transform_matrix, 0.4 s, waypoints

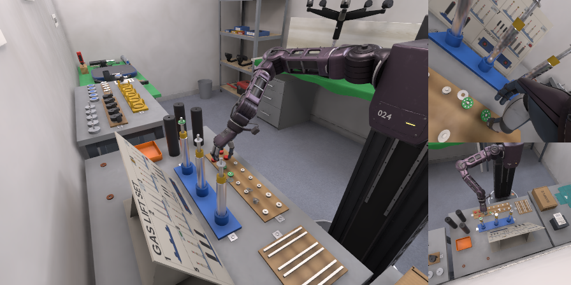R 451 -343 57, 0 0 -100, 100 -5 0, 34, tips 13 16 105, 20 62 105, 5 63 106, -8 34 56, -18 33 50. Base. Camera 775 243 561, -37 -76 -54, -89 45 -2
matrix: 0.053 0.999 -0.003 0.451 0.999 -0.053 0.001 -0.343 0.001 -0.003 -1.000 0.057; gripper: 0.034; thumb: 0.013 0.016 0.105; index: 0.020 0.062 0.105; middle: 0.005 0.063 0.106; ring: -0.008 0.034 0.056; little: -0.018 0.033 0.050
base: 0.000 0.000 0.000

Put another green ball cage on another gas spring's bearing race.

matrix: 0.061 0.998 0.004 0.451 0.998 -0.061 -0.002 -0.345 -0.002 0.004 -1.000 0.021; gripper: 0.035; thumb: 0.013 0.015 0.105; ring: -0.008 0.034 0.055; little: -0.018 0.033 0.049
